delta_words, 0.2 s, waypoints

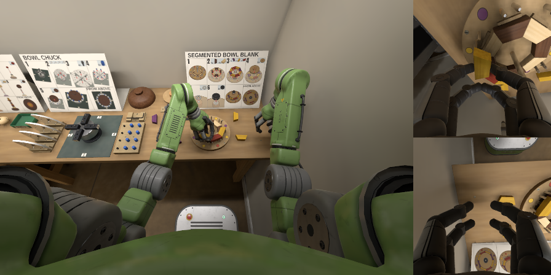R 265 579 383, 0 100 0, -100 0 0, 28, tips 18 -22 146, 18 22 146, -18 21 146, -18 -22 146. L 8 631 368, 39 91 -15, 36 -1 93, 20, tips 18 18 146, 18 -18 147, -18 -7 142, -18 5 142. Base. Head 0 60. Camera 713, 0 87 49, 100 0 0

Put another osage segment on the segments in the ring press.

R right 0 tipaway 0 close 1t500500500i500500500m500500500r500500500 L right 1 down 6 away 3 tipaway 0 close 14t500483493i500524490m500510495r500490495 B500500500
